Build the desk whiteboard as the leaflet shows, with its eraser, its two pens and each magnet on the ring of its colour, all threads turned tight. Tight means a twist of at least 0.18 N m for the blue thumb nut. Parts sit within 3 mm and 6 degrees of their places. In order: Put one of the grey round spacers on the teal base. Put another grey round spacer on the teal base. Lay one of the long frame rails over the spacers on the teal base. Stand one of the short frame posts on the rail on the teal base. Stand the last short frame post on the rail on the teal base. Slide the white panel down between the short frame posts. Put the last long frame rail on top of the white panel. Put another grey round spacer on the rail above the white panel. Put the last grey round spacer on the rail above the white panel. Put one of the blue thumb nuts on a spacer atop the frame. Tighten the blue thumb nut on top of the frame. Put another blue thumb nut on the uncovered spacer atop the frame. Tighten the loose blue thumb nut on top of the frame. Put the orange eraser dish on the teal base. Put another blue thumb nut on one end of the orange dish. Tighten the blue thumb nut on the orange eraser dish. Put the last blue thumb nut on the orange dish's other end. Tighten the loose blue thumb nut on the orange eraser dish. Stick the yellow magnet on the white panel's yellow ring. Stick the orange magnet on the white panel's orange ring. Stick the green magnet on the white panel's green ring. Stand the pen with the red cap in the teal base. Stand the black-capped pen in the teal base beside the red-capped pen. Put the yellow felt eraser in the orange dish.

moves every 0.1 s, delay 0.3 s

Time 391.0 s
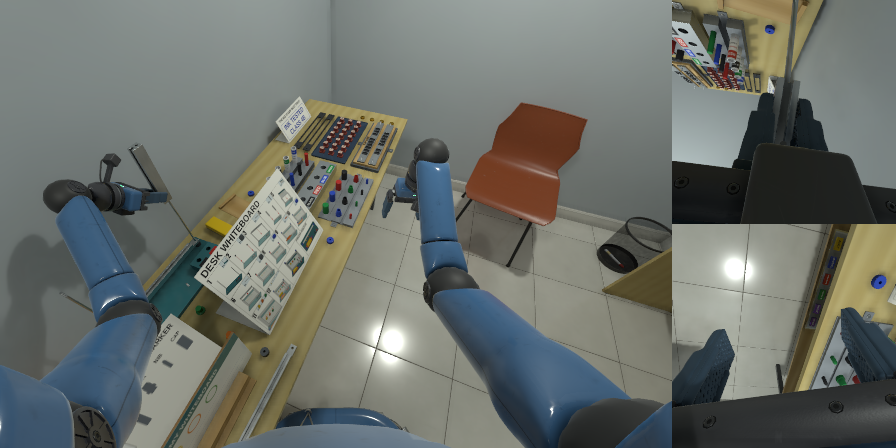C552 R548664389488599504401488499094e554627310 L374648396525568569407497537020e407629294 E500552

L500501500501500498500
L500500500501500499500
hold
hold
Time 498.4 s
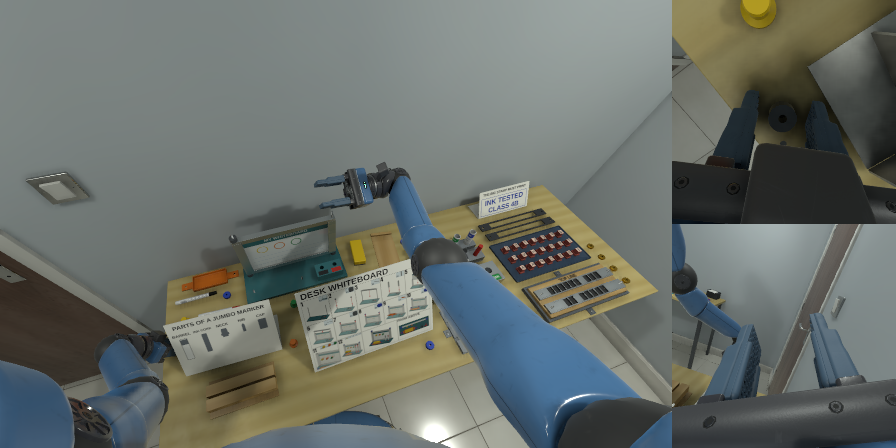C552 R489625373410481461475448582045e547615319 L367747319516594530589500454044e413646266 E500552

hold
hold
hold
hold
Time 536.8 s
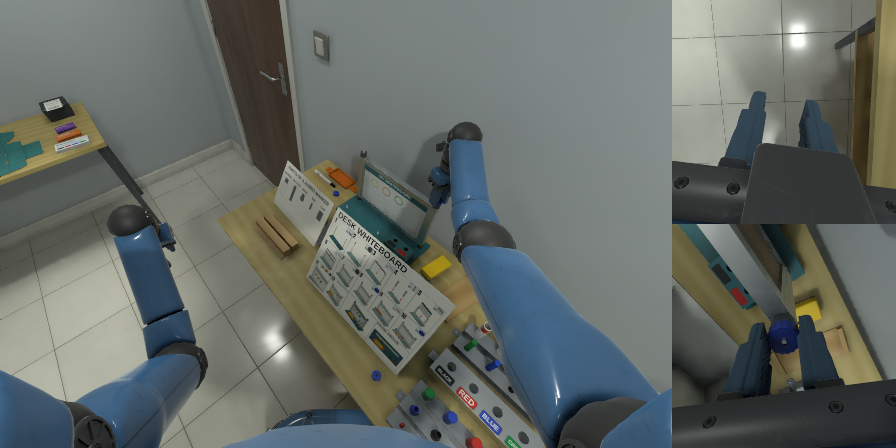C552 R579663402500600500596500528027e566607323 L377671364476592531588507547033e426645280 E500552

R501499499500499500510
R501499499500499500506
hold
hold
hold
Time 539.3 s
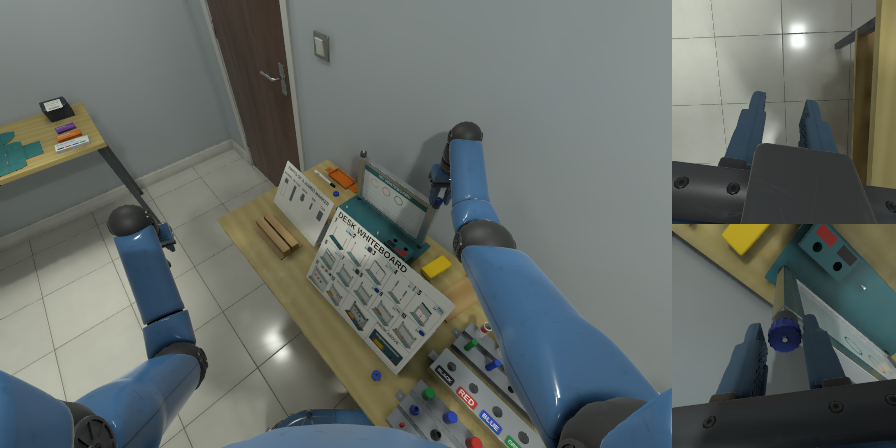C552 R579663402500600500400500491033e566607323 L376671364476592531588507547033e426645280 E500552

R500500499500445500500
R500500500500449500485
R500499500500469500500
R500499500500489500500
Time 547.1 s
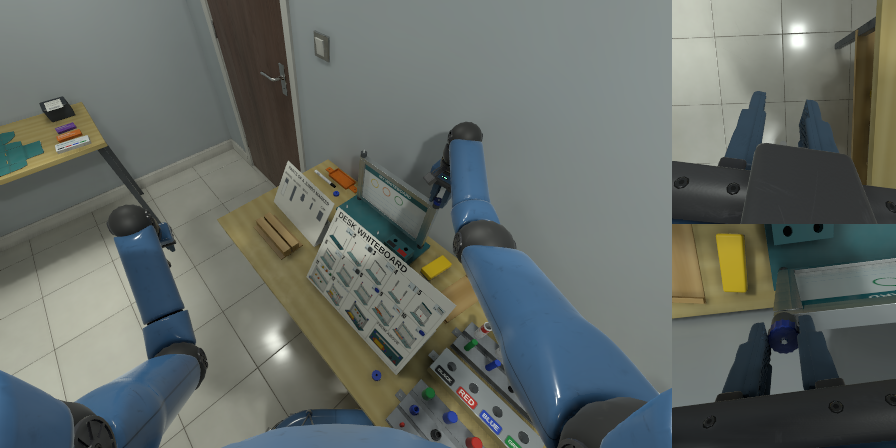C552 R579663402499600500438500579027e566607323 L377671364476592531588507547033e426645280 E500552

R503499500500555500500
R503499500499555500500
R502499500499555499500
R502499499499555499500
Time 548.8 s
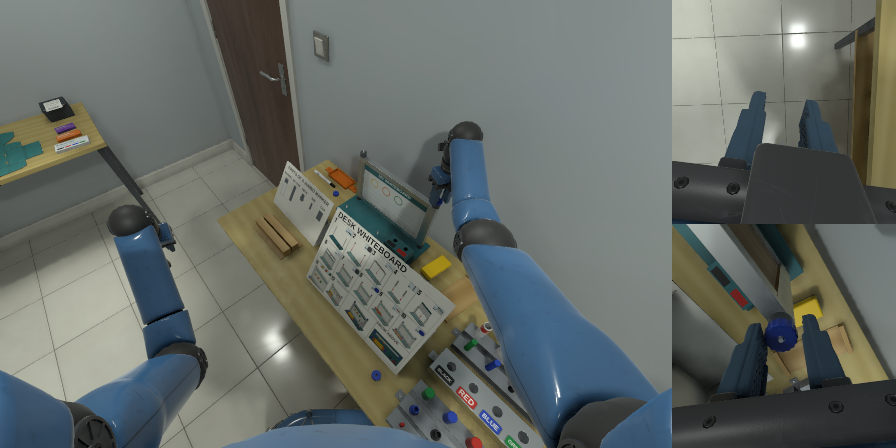C552 R579663402500600500596500528033e566607323 L376671364476592531588507547033e426645280 E500552

R500500499500445500500
R500499499500445500500
R500499499500445500500
R500500500500445500500
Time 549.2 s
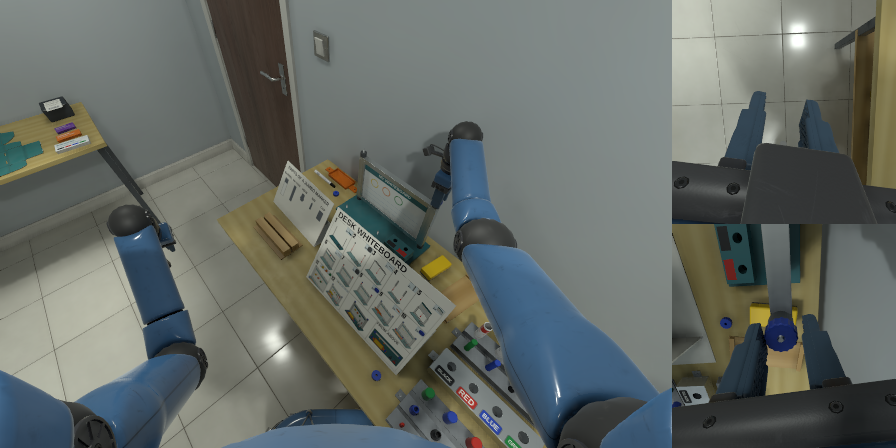C552 R579663402500600500560500580033e566606323 L377671364476592531588507547033e426645280 E500552

R500500500500445500500
R500499500500445500500
R500500500500445500500
R500500499500445500500
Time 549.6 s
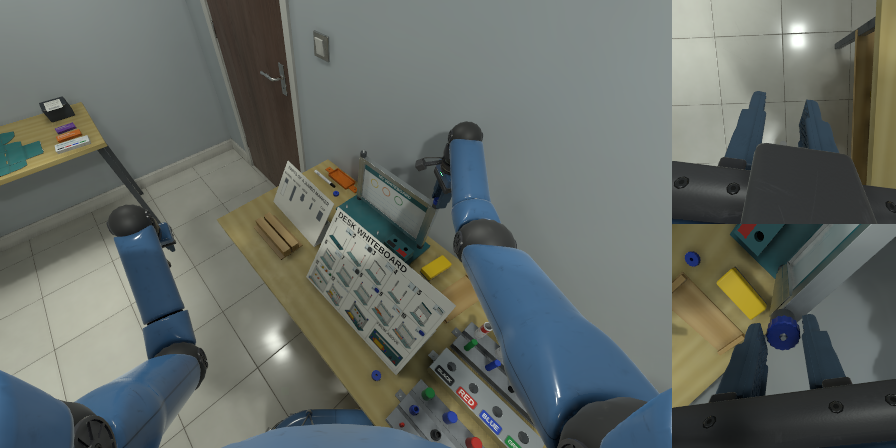C552 R579663402500600500480500598033e566607323 L376671364476592531588507547033e426645280 E500552

R500499499500445500500
R500499500500445500500
R500499500500445500500
R500500500500445500500
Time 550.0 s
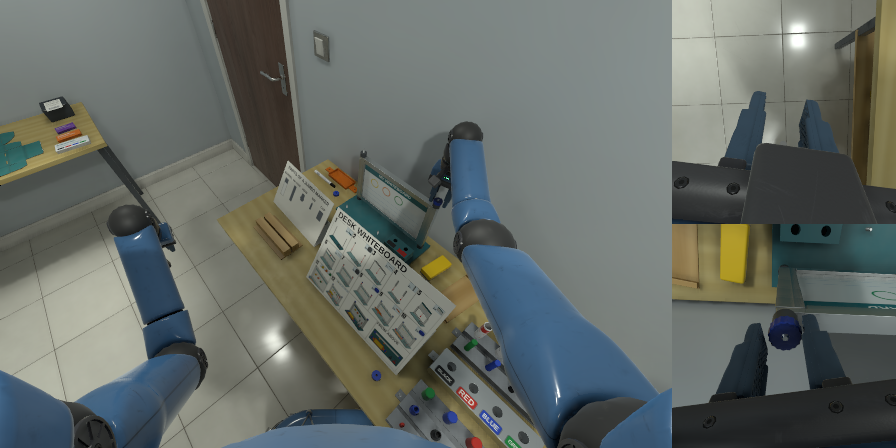C552 R579663402500600500414500551033e566607323 L376671364476592531588507547033e426645280 E500552

R500500500500445500500
R500500500500446500500
R500500499500446500500
R500499499500445500500
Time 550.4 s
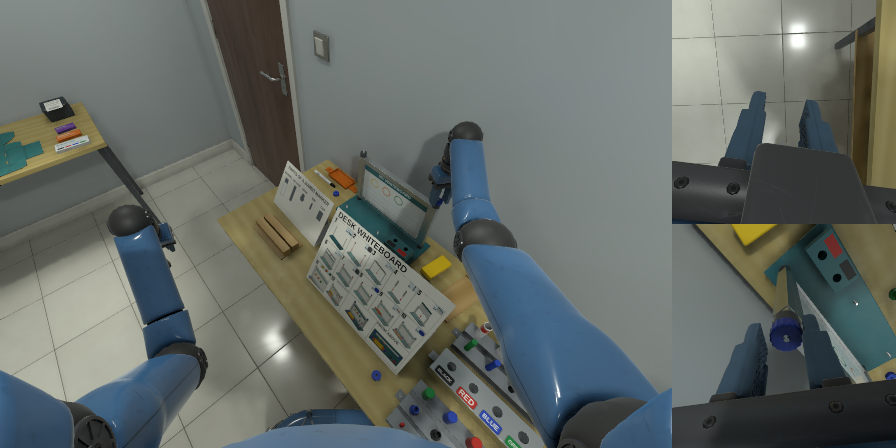C552 R579663402500600500402500480033e566607323 L376671364476592531588507547033e426645280 E500552

R500499500500449500485
R500500500500468500500
R500500500500489500500
hold
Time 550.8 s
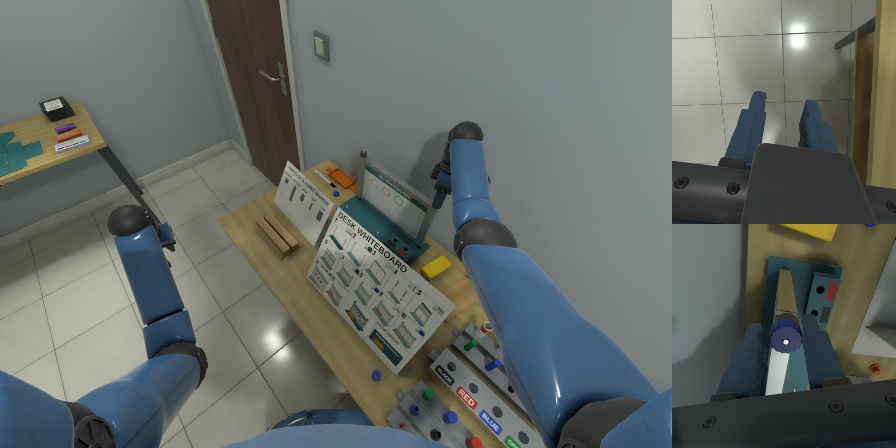C552 R579663402500600500457500410033e566606323 L376671364476592531588507547033e426645280 E500552

hold
hold
R500499501501504500500
R500499501500523500500
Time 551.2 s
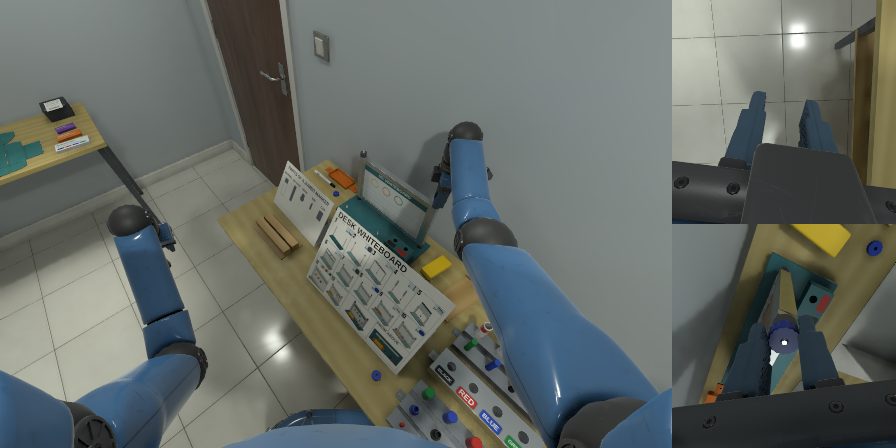C552 R579663402500600499475499403027e566606323 L377671364476592531588507547033e426645280 E500552

R500499501500544500500
R501499501500554499500
R501499501500556499500
R501499501500556499500
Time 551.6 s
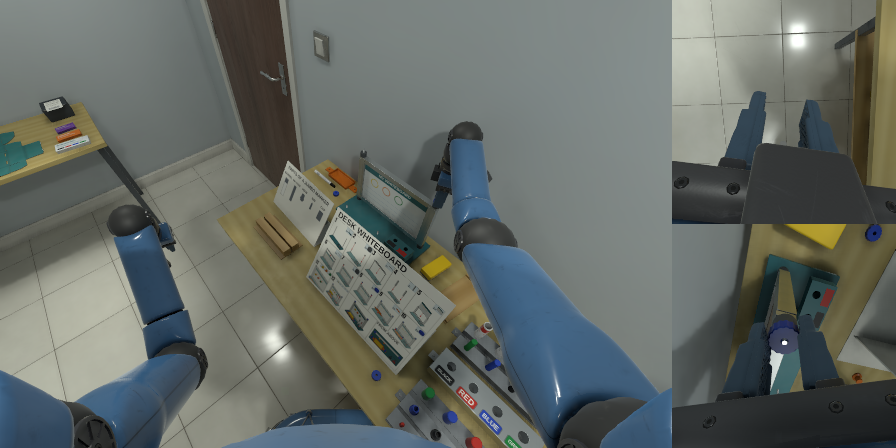C552 R579663402500600499461499408027e566606323 L376671364476592531588507547033e426645280 E500552

R501499502500556499500
R501499502500556499500
R502499502501556499500
R502499502501556499500
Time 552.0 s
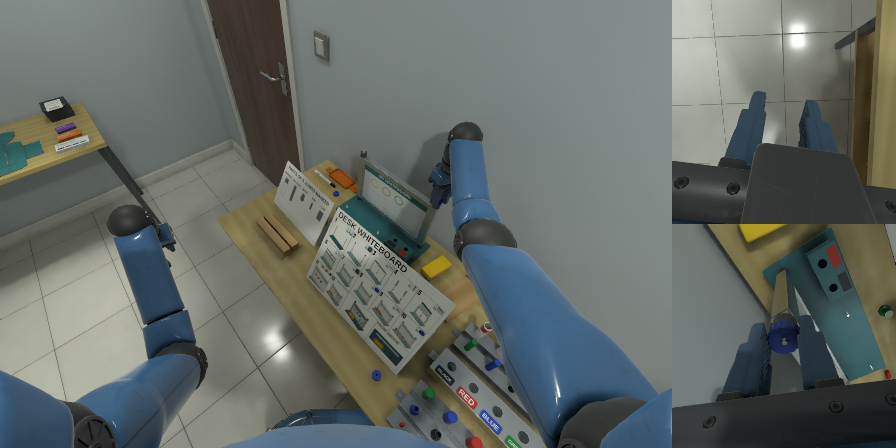C552 R579663402500600499406499466027e566606323 L377671364476592531588507547033e426645280 E500552

R502499502500556499500
R503499502500556499500
R503499501500556499500
R503499501500556498500
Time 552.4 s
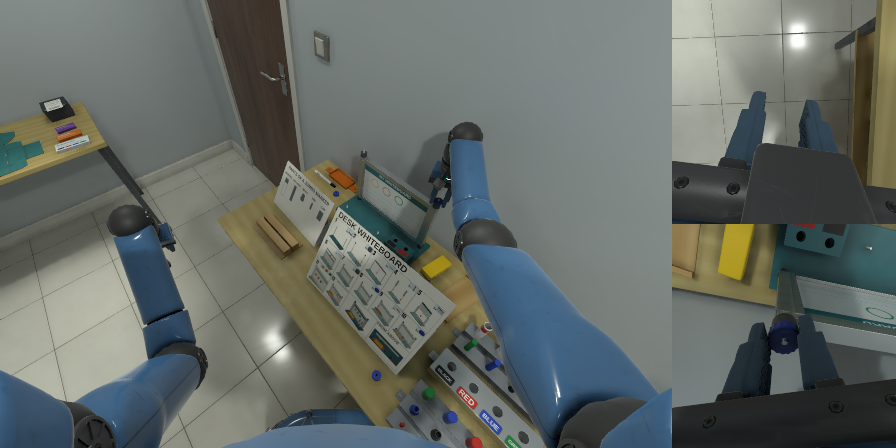C552 R579663402499600499412499547027e566607323 L377671364476592531588507547033e426645280 E500552

R503499501499552498500
R503499501499533499500
R503499500
R503499500500503499500
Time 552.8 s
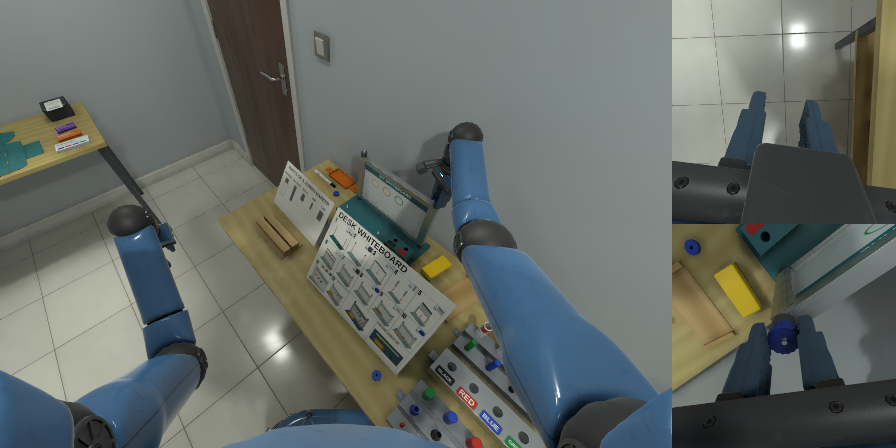C552 R579663402499600500485500599027e566607323 L377671364476592531588507547033e426645280 E500552

hold
hold
R504499500500508499500
R504499501500516499500
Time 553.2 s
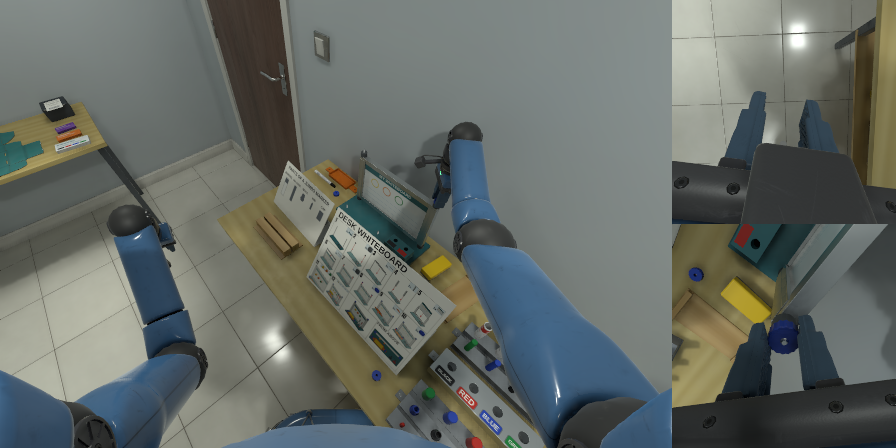C552 R579663402499600500504500600027e566607323 L377671364476592531588507547033e426645280 E500552

R504499501500519499500
R504499500500519499500
R504499500500519499500
R504499500500520500500
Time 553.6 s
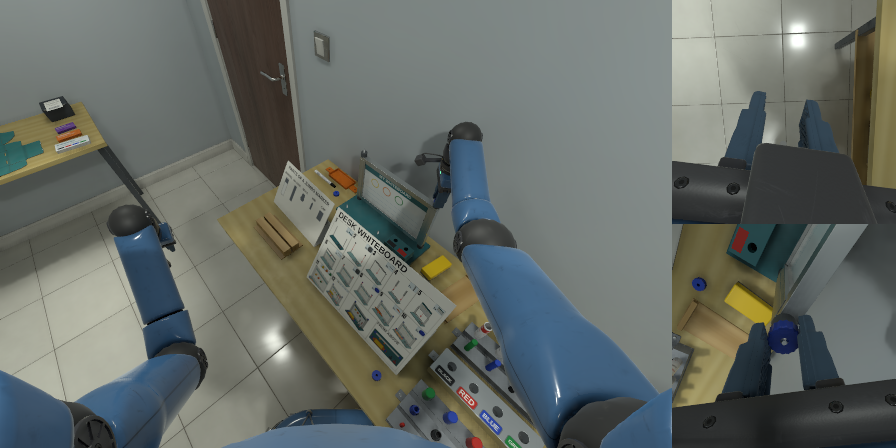C552 R579663402499600500519500598027e566607323 L377671364476592531588507547033e426645280 E500552

R504499500500520500500
R504499500499520499500
R504499500499520499500
R503499500500520499500
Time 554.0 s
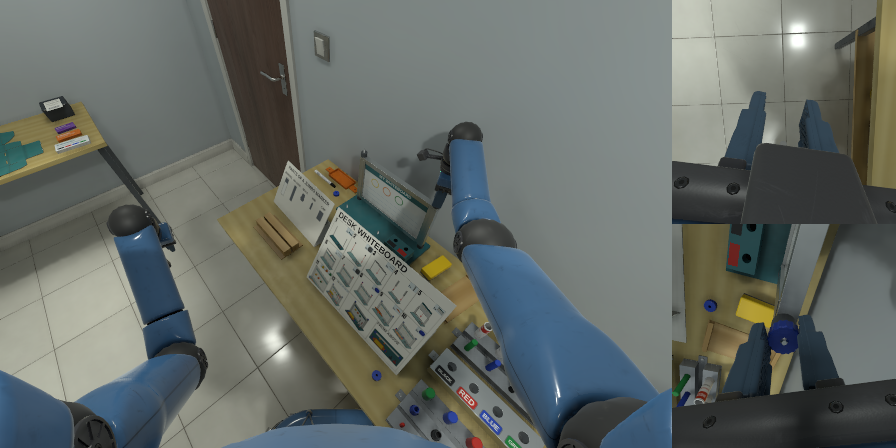C552 R579663402499600500541500591027e566607323 L377672364476592531588507547033e426645280 E500552

R503498501500520499500
R502498501500518500500
R502498501501514500500
R502498501501510500500
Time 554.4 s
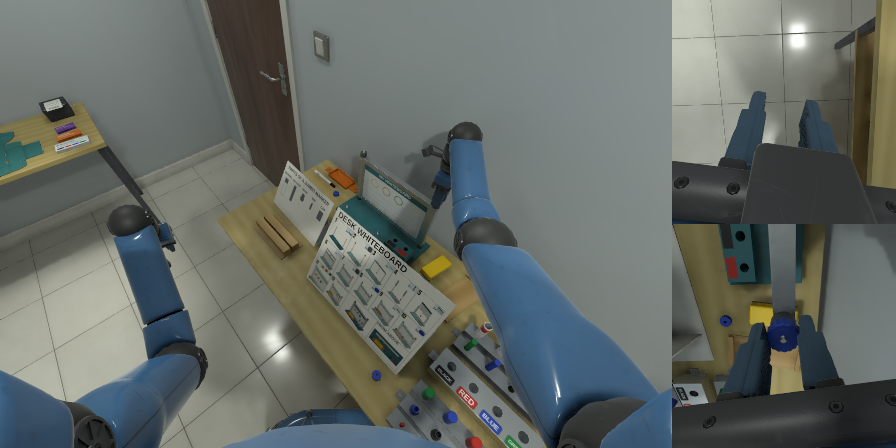C552 R579663402500600500565501576027e566606323 L377671364476592531588507547033e426645280 E500552

R500500500500496500500
hold
hold
hold
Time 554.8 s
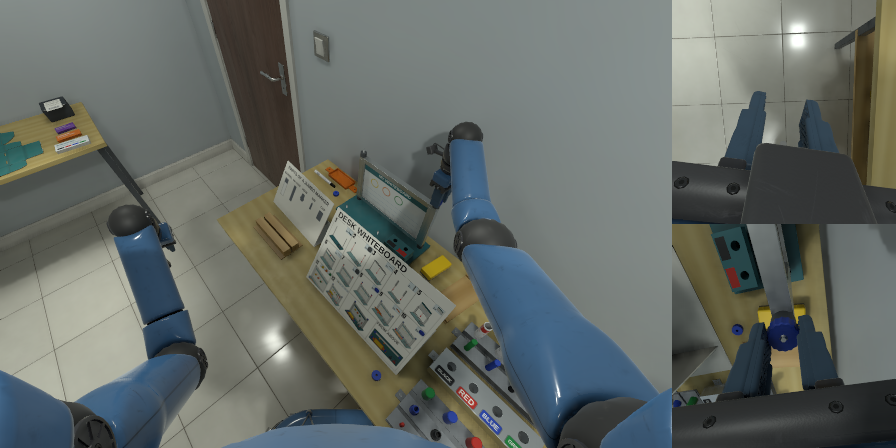C552 R579663402499600500578501562026e566606323 L377671364476592531588507547033e426645280 E500552

hold
R500499501500508500500
R500499501500517499500
R500499501500521499500
R500499501500521500500
